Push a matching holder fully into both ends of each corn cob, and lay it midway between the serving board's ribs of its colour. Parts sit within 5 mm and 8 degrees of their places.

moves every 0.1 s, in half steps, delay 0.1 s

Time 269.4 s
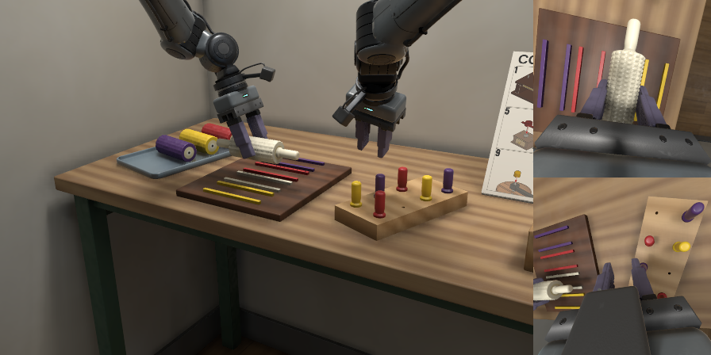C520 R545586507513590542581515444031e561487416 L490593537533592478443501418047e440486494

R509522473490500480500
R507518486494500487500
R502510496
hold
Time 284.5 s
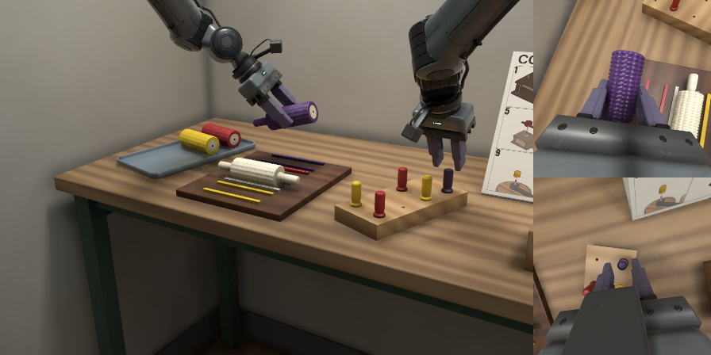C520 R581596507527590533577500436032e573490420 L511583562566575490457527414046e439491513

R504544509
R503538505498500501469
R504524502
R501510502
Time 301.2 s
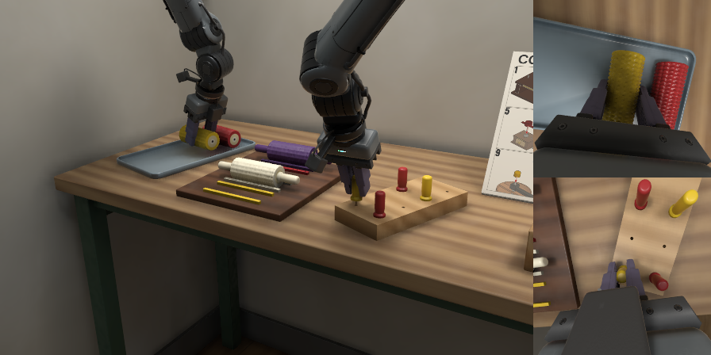C520 R536595496523591536584500446017e545485419 L452602606473592529573500568046e430472571

R499420510502500503500 L535432473489496490500
R500432522504500507500 L562452452483494485500e482476512
R500446548510498515500 L584468438478492481500
R496454574516498525500 L591474434474490479500
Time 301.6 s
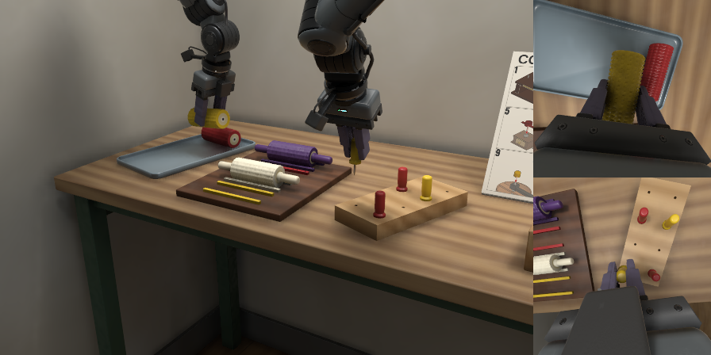C520 R535580502516590539584508447017e548482412 L464590596483597517570500571046e424465573

R496452589520498530500 L593478430472490475500
R496450589521498532500 L596478428474490474500
R495450591521498532500 L593478427475490476500
R496450593522498534500 L595476429473490477500
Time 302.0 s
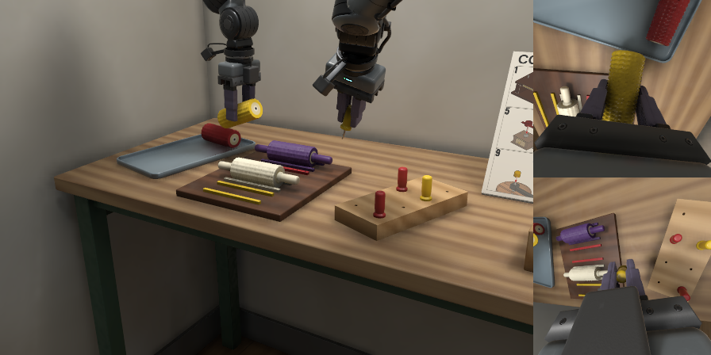C520 R534569521495585553580535451017e553484413 L485585580501600497565502576046e426468572

R495448594522498534500 L594476432473490477500
R495448591521498532500 L593476430475490476500
R493452588521498532500 L586476434476492478500
R490460583520498530500 L577476443477494479500
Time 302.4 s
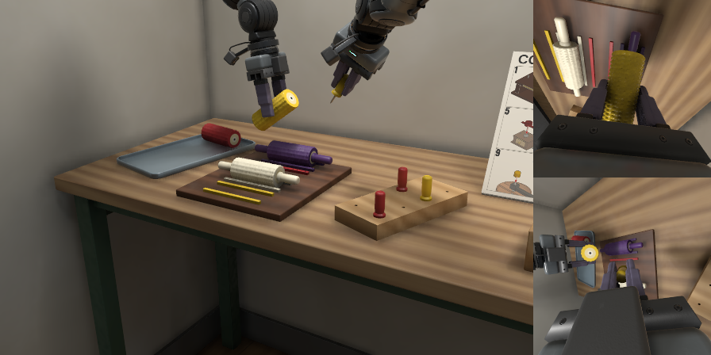C520 R533558542475572565569561460017e556489421 L505580565519596478560507580046e430472570

R488480565513498520500 L551484465486494485500
R485498543508498512500 L522492483493496493500
R485506521 L506498494
R491506508501500502500
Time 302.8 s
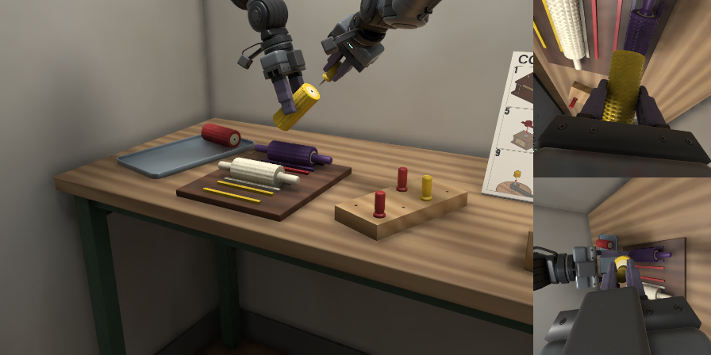C520 R530556552467564569562570465017e556492429 L513578560526592472558508581046e432474569

R497506502
L500498500
hold
hold
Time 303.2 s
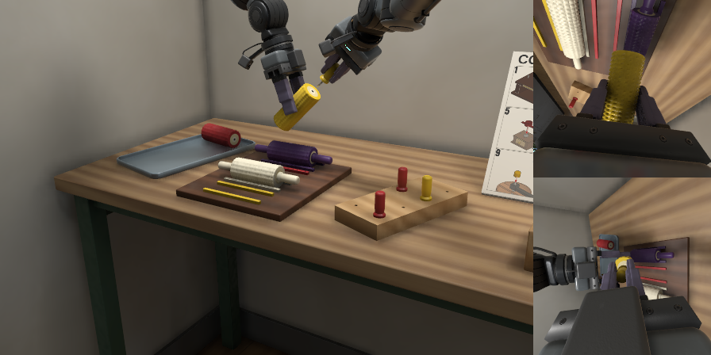C520 R529557553467564569562570465017e556492430 L513578560526592472558508581046e432474568

R498500501
R498502504
R493508507
R488514510
R485518510 L500498500
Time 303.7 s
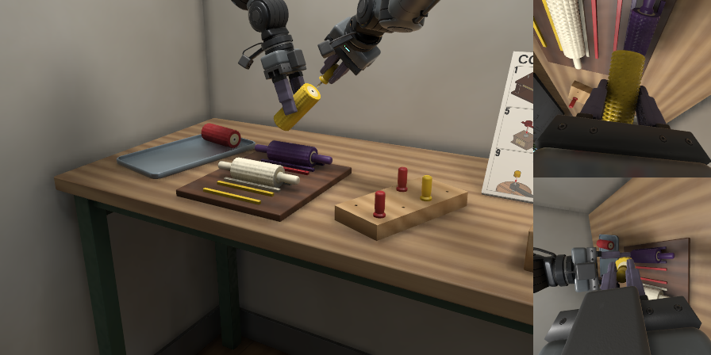C520 R528558554467564569562570465017e555492432 L513578560526592472558508581046e432474569

R485518510 L502496499
R484518508 L505494497499500498500
R483520506 L509490496498500497500
R479522504 L515486493496500493500
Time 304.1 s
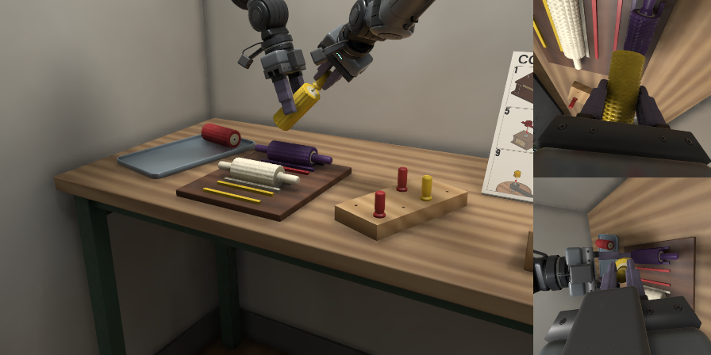C520 R525561556467564570562570465017e554493435 L513578560526592472558508581046e432474569

R477524505 L518482491
R478524503 L521480489495500492500
R481520500
hold
